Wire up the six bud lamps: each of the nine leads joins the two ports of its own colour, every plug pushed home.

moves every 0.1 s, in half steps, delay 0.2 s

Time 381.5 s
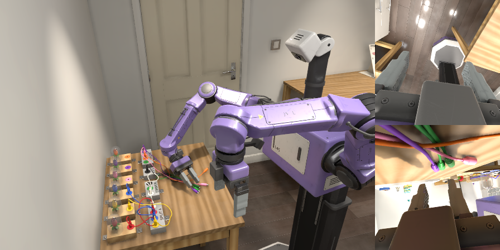C528 R496710497553554435577501564036e519630576 L518628383500600500464500593094e601580397

R496502484483500524500
R496502487474500533500e517522534
R493504490466500539500e524532544
R496506497463500543500e533534553
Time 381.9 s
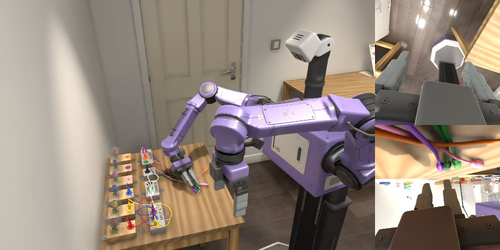C528 R495711494547554430576516563022e521632579 L518628383500600500464500593094e601580397

R499508503467500541500
R507510505478500527500
R511512508489500514500
R513514509
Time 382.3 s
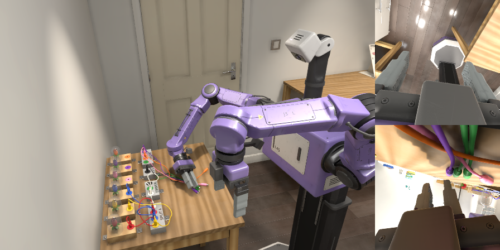C528 R495712494535550421570543558022e525636585 L518628383500600500464500593094e601580397

R514514511
R514512511503500496500
R515514513506500490500
R513518512517500480500
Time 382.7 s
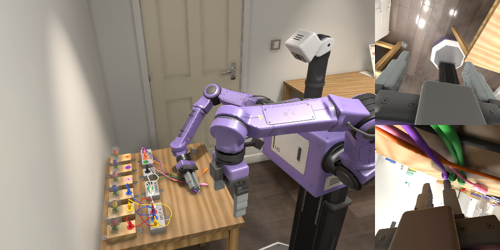C528 R496714495532548418567550555021e527638589 L518628383500600500464500593094e601580397

R508520507527498469500
R504522504536498460500
R501526502539498456500
R499526498541498457500
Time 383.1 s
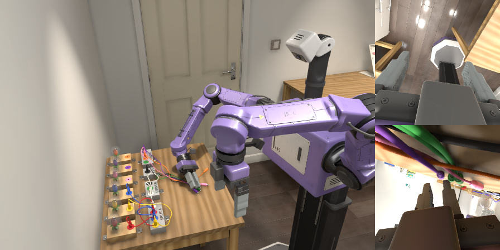C528 R497714496537550422572537559020e524636585 L519628383500600500464500593094e601580397

R499528498539498461500
R500524500527498473500
R501522502515498486479
hold
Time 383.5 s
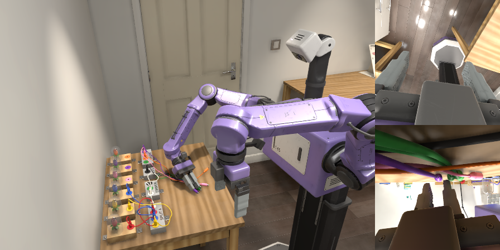C528 R497715495550554432577509563021e519633576 L519628383499600500464500593094e601580397

hold
hold
hold
hold
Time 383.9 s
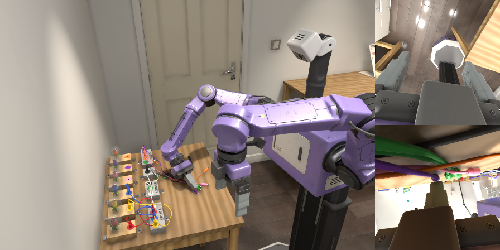C528 R497715496554554435577500564000e517633573 L520628383499600500464500593094e601580397

hold
hold
hold
R500512500503500501520
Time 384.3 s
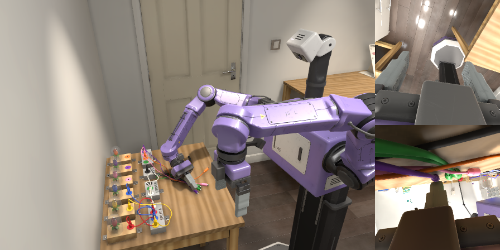C528 R497715495554553435577501564000e517633573 L519628383499600500464500593094e601580397

R500500500500500500500e505502511
R501486497
R502472499
R502458499499500503500
